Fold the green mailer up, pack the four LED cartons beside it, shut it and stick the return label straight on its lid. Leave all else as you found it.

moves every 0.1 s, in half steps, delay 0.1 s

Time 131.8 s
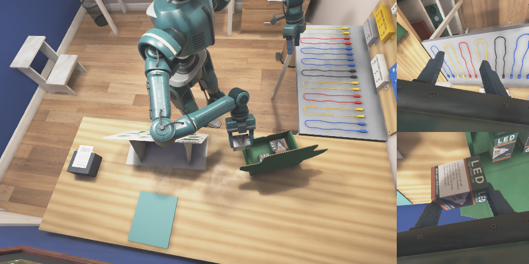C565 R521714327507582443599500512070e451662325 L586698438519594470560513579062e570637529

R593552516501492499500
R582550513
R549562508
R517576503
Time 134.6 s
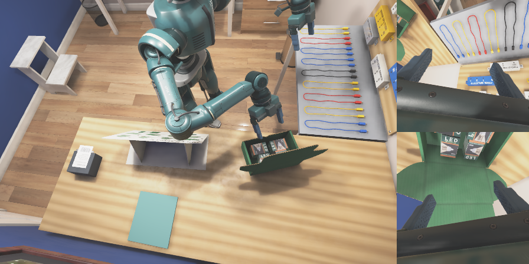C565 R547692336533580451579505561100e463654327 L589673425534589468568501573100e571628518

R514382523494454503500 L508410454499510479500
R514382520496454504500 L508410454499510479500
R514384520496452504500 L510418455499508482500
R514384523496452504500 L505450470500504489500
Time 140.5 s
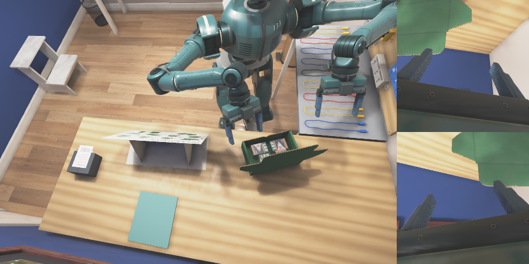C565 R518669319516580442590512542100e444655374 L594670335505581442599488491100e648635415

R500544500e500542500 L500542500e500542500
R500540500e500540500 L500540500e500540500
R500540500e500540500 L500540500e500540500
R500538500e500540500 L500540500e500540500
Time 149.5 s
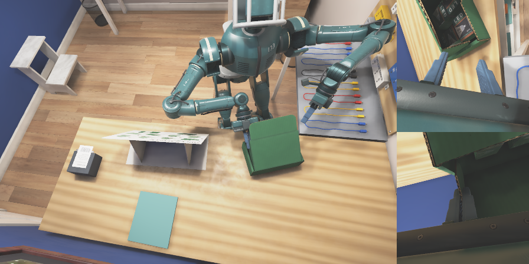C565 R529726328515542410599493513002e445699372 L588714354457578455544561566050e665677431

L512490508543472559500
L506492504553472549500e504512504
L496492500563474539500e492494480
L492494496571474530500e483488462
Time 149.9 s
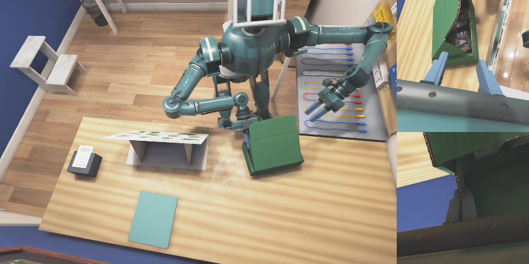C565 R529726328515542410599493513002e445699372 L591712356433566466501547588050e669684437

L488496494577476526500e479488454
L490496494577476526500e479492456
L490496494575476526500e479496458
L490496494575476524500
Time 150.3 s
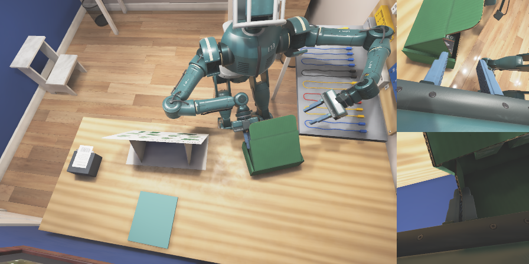C565 R529726328515542410599493513002e445699372 L589711355423563488478491597050e665682428

L490496494575476524500
L490494494575476526500
L490494494575474526500
L490496494575474526500e494512484
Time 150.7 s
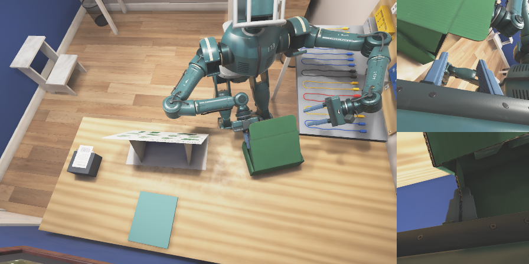C565 R529726328515542410599493513002e445699372 L587710354413548505469437571050e661684421

L490496494575476526500e496510490
L490494494575476526500
L490496494575476526500
L492496494575474526500
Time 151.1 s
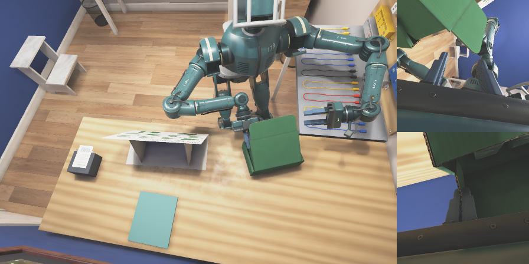C565 R529726328515542410599493513002e445699372 L584708353404526509476405520050e661687419

L490494494575474524500
L490494494575476526500e512506520
L490496494575476526500
L492496494569478524500
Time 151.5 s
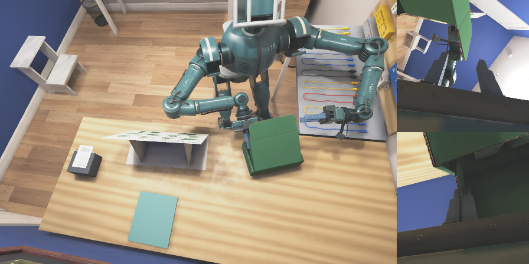C565 R529726328515542410599493513002e445699372 L582707352400504498497407462050e663690422

L496498496544486515500
hold
hold
hold
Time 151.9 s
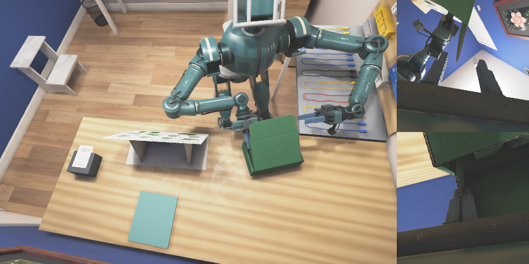C565 R529726328515542410599493513002e445699372 L581707351401495487513426434050e665691425

L478506501494500498500
L458510501490500498500
L448508499492500498500
L454502495
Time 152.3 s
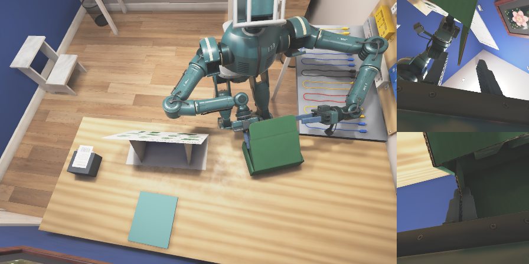C565 R529726328515542410599493513002e445699372 L577708351401495487512423437050e664692423

L470500497
hold
hold
L500500500500500500485
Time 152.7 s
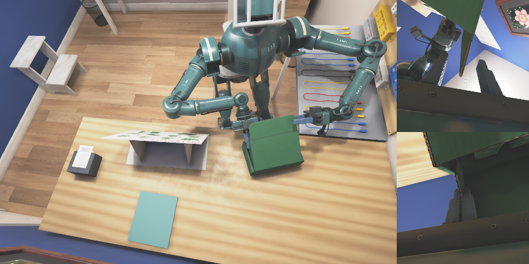C565 R529726328515542410599493513002e445699372 L570708351401495487512422438050e662692420

hold
hold
hold
hold
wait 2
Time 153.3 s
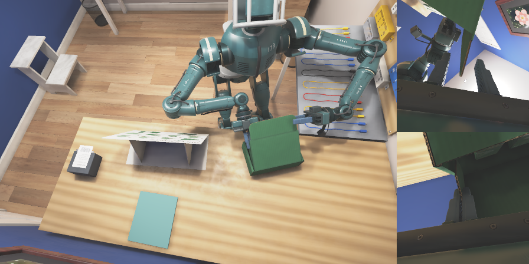C565 R529726328515542410599493513002e445699372 L570708351401495487512422438038e662692420

hold
L500500498500500500486
hold
hold
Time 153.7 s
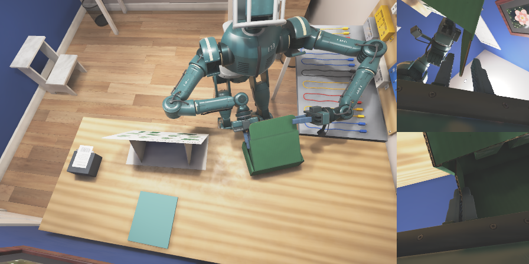C565 R529726328515542410599493513002e445699372 L570708351401495487512422439026e662692420

hold
L500500500500500500487
hold
hold
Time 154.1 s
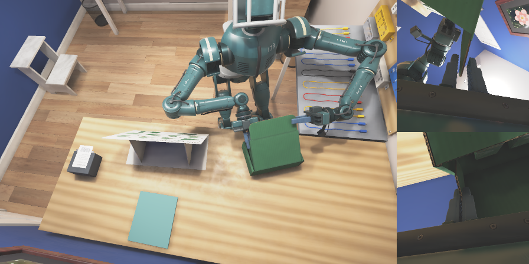C565 R529726328515542410599493513002e445699372 L570708351401495487512422439012e662692420

hold
L500500500500500500494
hold
hold
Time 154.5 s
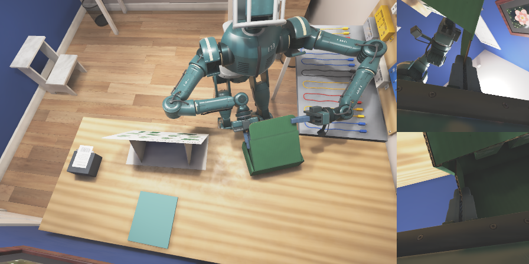C565 R529726328515542410599493513002e445699372 L570708351401496487511422438003e662692420

L500500498
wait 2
R500508500504500500510
R500508502504500500508
hold
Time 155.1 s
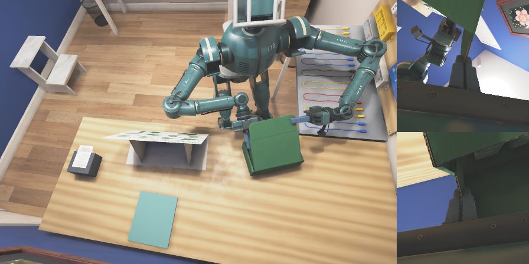C565 R529727328515543411599493513007e446699372 L570708351401496487511422438002e662692420

hold
R500500498502500500510
hold
hold
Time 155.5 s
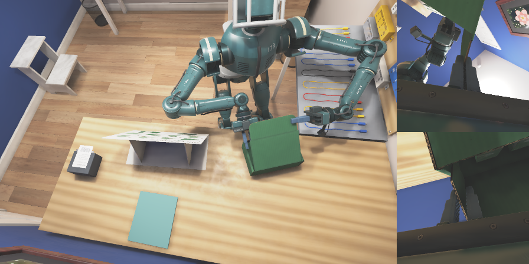C565 R529727328515544411599493513017e445699372 L570708351401496487511422439002e662692420

hold
R494490512502496504500
R487472532508492512500
R475458541518488518500
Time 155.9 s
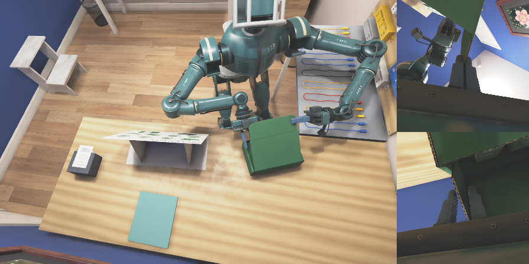C565 R528726330515546412599495515020e445699372 L570708351401496487511422439002e662692420

R463454537532484517500
R451452529546490505500 L500500498502500502500
R441448523558502489500 L502496496504500502500
R462440507562508495500 L502494494506500502500
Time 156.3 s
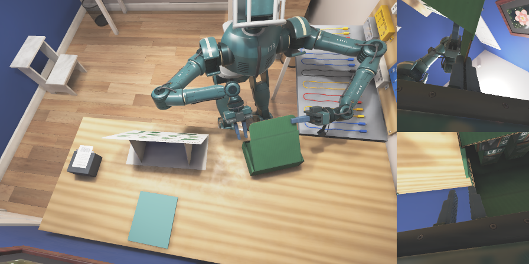C565 R519715338518568429598497522020e436690379 L570708351401496487511422438002e662692420

R510430486556504517500 L502492492506500502500
R555438471551498531500 L502494494506500502500
R583476460545498525500
R595516452538500513500 L502500498500500502500
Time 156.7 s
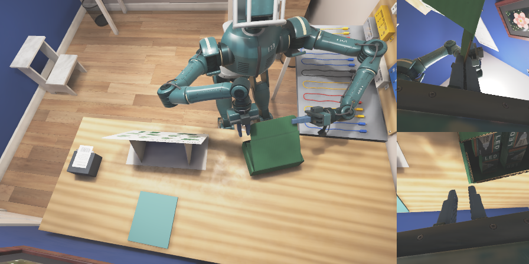C565 R523703334507592462598500518020e446679374 L570706349401496487512425435002e662691420

R595540448530500505500
R593552446522500503500
R587564442514500502500
R573566452508502502500
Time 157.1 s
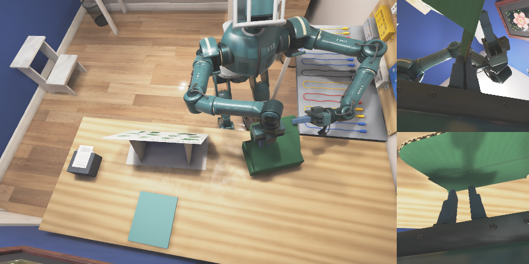C565 R543711324503599483598501519020e474678365 L570706349401495487512425435002e662691419

R540556481504502500500
R512540506 L500504502492500500500
R500522508498500500500 L498512506468500495500e502506502
L498520510446500491500e504514504
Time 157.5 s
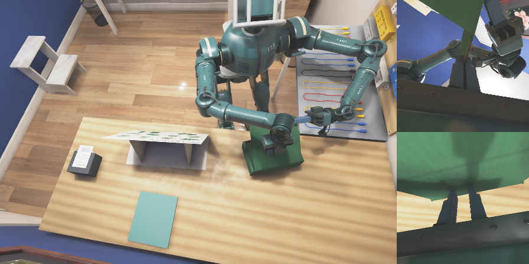C565 R551722321502599487598500518020e485683363 L570707350401496488511422439002e662691420

L498526510438500489500e504518504
L498526508436500490500
L498526506434500488500
L500524504434500488500
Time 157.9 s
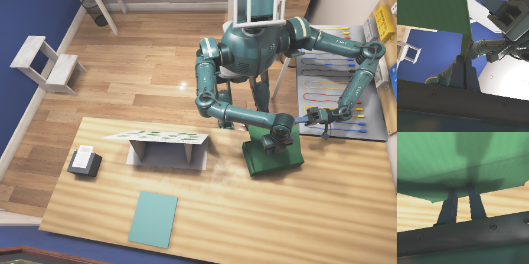C565 R551722321502599486598501518020e485684363 L570712352401499489503402479002e662695420

L500524498434500488500
L502526494434500488500
L502524492434500488500
L502524490434500488500e498520498
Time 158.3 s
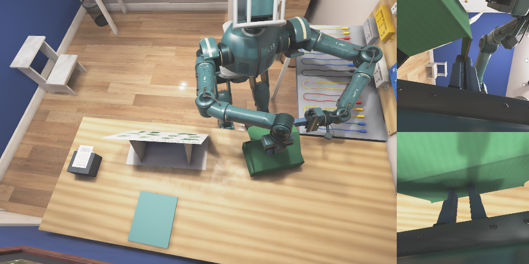C565 R551722321502599486598501518020e485684363 L570718352401503489494404527002e663700420

L502522486434500488500e498516498
L502518486442500489500e498514498
L502510492466500495500
hold
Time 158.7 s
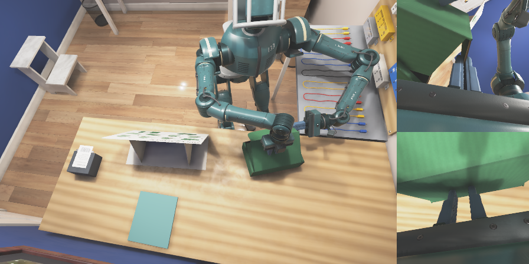C565 R551722321502599486598501518020e485684363 L570722349401506488487424564002e662704420

hold
L500498500498498500500
hold
hold
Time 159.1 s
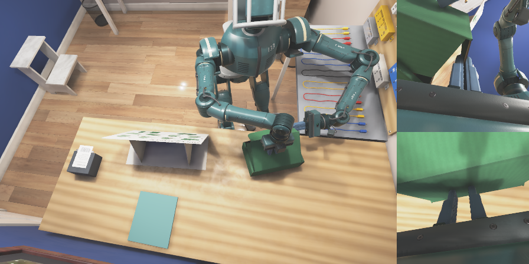C565 R551722321502599486598501518020e485684363 L570722349401506487487426565002e662705420

L500496502508502502510
L500494504520502504518
L500492506524502503500
L504492506528500505534
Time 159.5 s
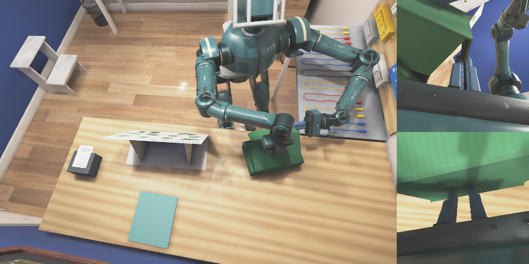C565 R551722321502599486598501518020e485684363 L570721350401506488489419558002e662704420

L518486510540500507500
L536480513554500509540
L564478514560500511540
Re500498500 L582480506552500511540e517478532
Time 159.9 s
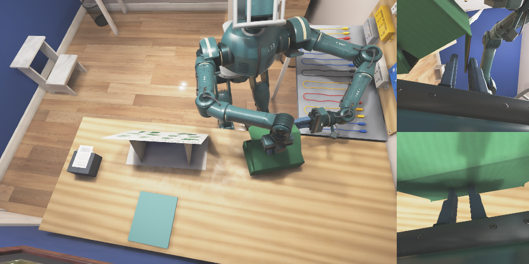C565 R551722321502599486598501518020e485684363 L576718352401503490494404528023e664701422

L569504464510502502540e494494486
Re500500500 L540528417468506491540e460512433
L522544393448508485540e438524407
L518542396444508487535e426528408
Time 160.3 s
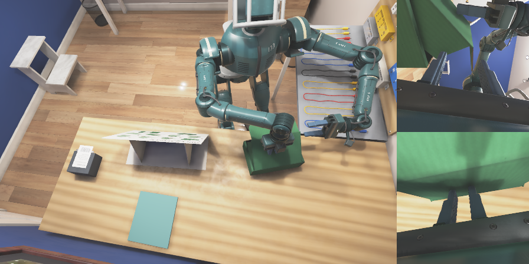C565 R551722321502599486598501518020e485684363 L589720341400505492493404528059e662700419

L514536414452506489500
L510528430462504491500
L509526438466504491500
L491522446472504493500
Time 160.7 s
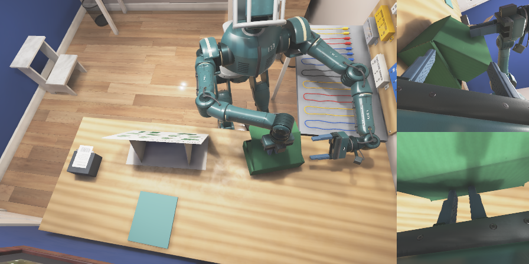C565 R551722321502599486598501518020e485684363 L592727324401510495488419557090e647706402

L451516465484502496500
L420508480
L416504488
L434506496
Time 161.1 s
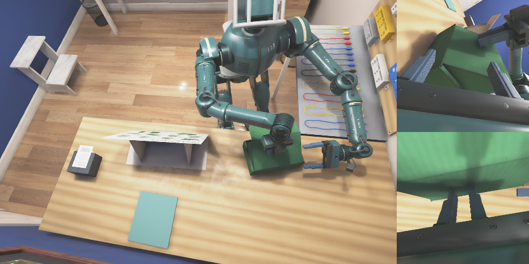C565 R551722321502599486598501518020e485684363 L581730317401512495488425565090e635708394

L464512507496498500500
L488512510494498500500
R500500500 L498508508
hold
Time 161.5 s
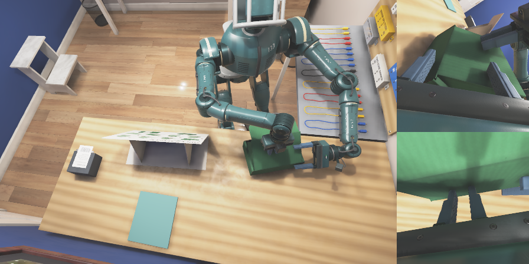C565 R551722321502599486598501518020e485684363 L575731318401512494487427567090e636709394

L500502502
hold
hold
R517470530496502498500 L500500502500502498500
R533440561490502498500 L500502504
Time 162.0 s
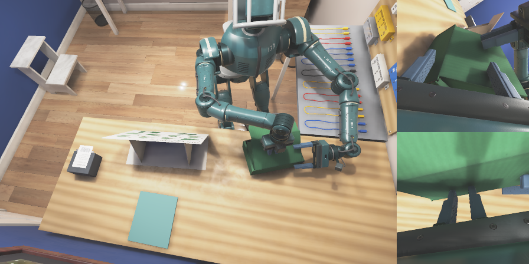C565 R551722321502599486598501518020e485684363 L575732318401512494487427567090e636709395

R538438583484502498500 L500502506498502500500
R532458591482502498500 L502504506498502500500
R528476599480500496500e494466510
R526488599476500497500 L500500502
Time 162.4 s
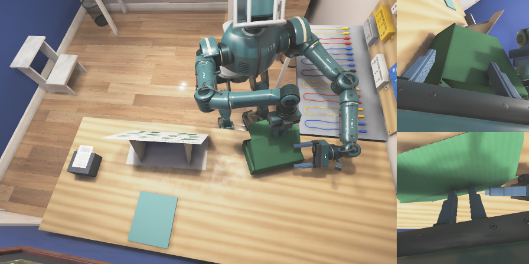C565 R559710340503596474599501516020e485677365 L575732319401513496488428568090e636709395

R522512574474500495500
R517536540474500495500
R514554514472500495500
R514560500470500495500
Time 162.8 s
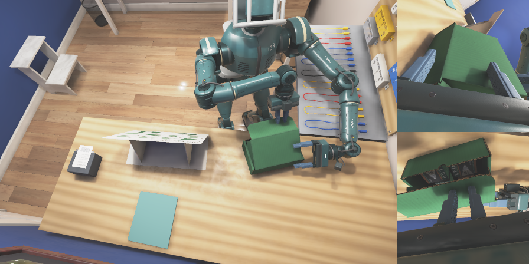C565 R563714353507589454599501516020e485673366 L575732320401513496488428568090e637709395

R510558488468498495500 L500500500498500500500
R505550478466498495500 L500500500
R505542470474500495500
R505532466484500496500 L500500500498500498500
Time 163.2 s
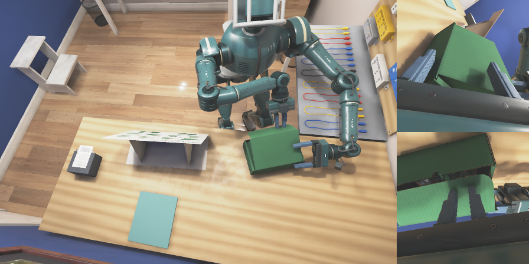C565 R565725350511575434599501517020e487676365 L575732320401513495488428569090e637709395

R503518474492500500500
hold
R500502494
hold
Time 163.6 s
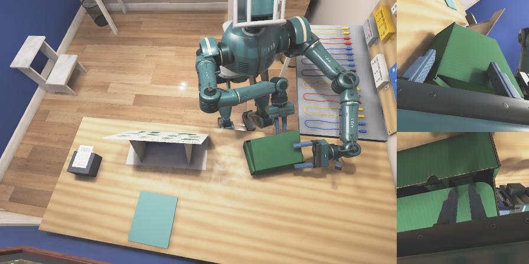C565 R566728347511571430599501517020e488678365 L575732319401514495487429569090e637709395

hold
hold
R504504494 L502502504496502500500
R508508492 L504504506488502498500
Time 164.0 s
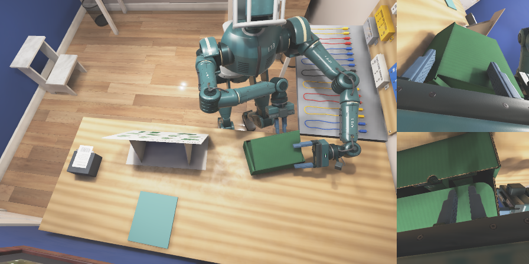C565 R566728346511571430599501517020e488678365 L575732319401514495487429570090e637709395

R510510492498500498500 L506508506486500496500
R508510494 L506508504486500496500
R504508498 L502508504484502496500
R500504500 L500508506484502496500
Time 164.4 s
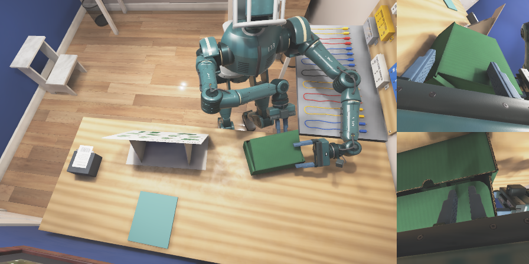C565 R568731346512570430599500517020e489679364 L576733320401515494486437576090e639709396

R498502502 L500510506486500496500
R498500504 L500508506486500498500e510496506
R492488514508500502500 L500506504490502498500
R483472524518502504500
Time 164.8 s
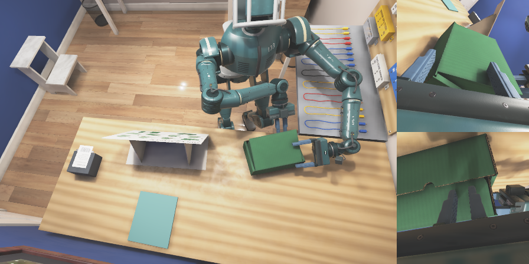C565 R568731348512571430598500517020e490680364 L576734321401515492485445582090e641709398

R471452525524502505500
R460438517524500505500 L500506502498500498500
R444436491524500503500 L500508504490500498500
R431444470524500503500 L498510506482502496500
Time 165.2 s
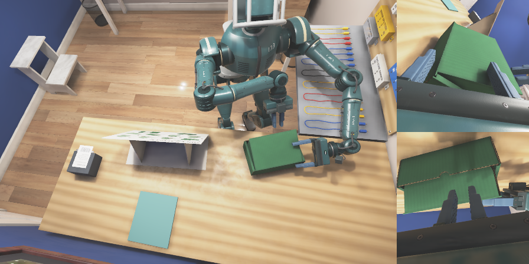C565 R560720352510582443599500517020e483675365 L576734321402515492485447583090e641709398

R425448456524500503500 L498512506480502494500
R427452454522500503500 L498512508478500495500
R453470469514500504500 L500512508478500495500
L500512506478502495500
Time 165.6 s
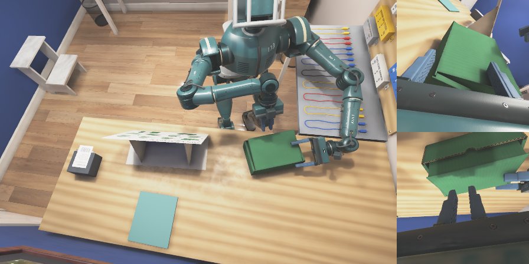C565 R545710342508590457599500517020e468674368 L575735322402517490484460590090e643710400

L500512506478502497500
L500512506478500497500
L500514506480500496500
R500500500 L500514504482500496500
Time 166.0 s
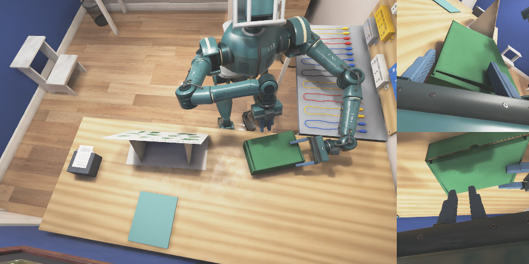C565 R544709342507591458599500517020e466674368 L575737323402517487483475595090e645711402

hold
hold
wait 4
R498500498
hold
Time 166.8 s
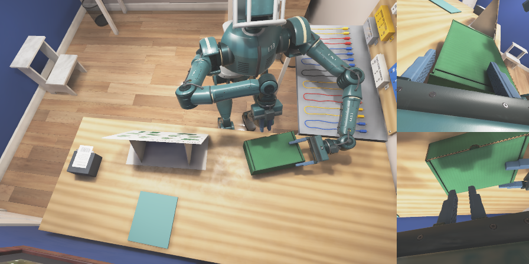C565 R544709342507590458599500517020e466674368 L575738324402517486483481597090e646712402

R500500500
hold
R496494498498500500500 L502502502
R472464483486500500500 L518490504
R445430467476500501500 L542476505
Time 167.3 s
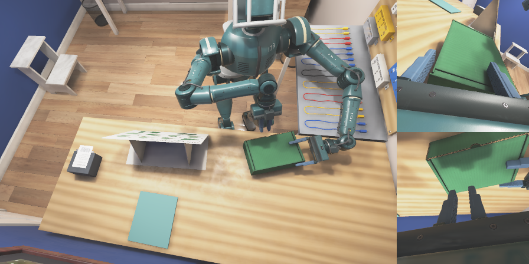C565 R543708341507590456599501517020e466674368 L576738324402518486483481597090e646712403

R433412462470500501500 L574470508498500498500
R431412460470500501510 L594476512496502496460
R427418462470500503500 L582480502484510486460e506472506
R419426466468500505500 L554478491469518473460
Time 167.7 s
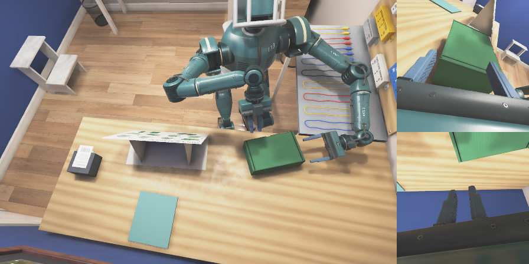C565 R529690333506578438599505516025e455669374 L592732326403520487483484597082e651709407

R405438470468500509500 L528476481457524461460
R397448474468500513500 L519476478451528457466
R395450478468498513500 L515476476449530455500
R397452478468498513500 L515478476449530455500
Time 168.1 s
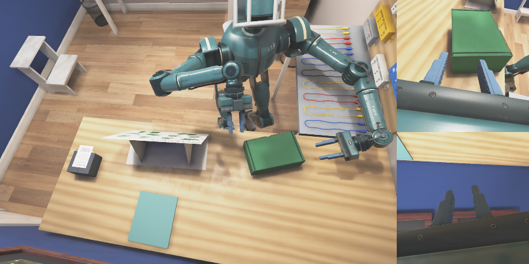C565 R508677327502562421598516514030e440670382 L599727322410544494503518598046e646701401

R395450478468498513500 L515478476447528453500
R397450478468498513500 L515478476447528453500
R395450478468500513500 L517476476447528455500
R403454478470500511500 L517476474449528455500
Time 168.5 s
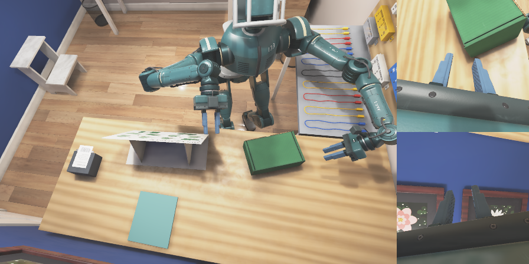C565 R485666322498542409595528511030e425677394 L603722317428569490535548581034e640691397

R440472485480500506500 L517476474449528455500e502456514
Re488506518 L517478476449528455500e510456518
R500500500 L519478476449528455500
R502498502500500500500 L519478476447528455500
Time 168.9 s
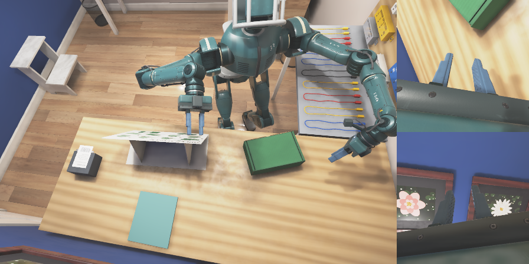C565 R475661320497531405594533507030e418683401 L607718311450583474567556549034e640681399

L517476476447528455500
R500500500 L515478478451526457500
L510486486469516473500
hold
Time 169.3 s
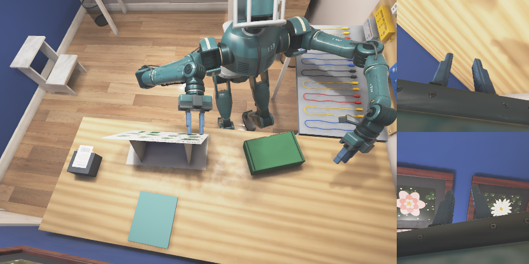C565 R475661320497531405594533507030e418682402 L610713306469582452590542514034e645676405

L500500498
hold
B500499500
B498496501
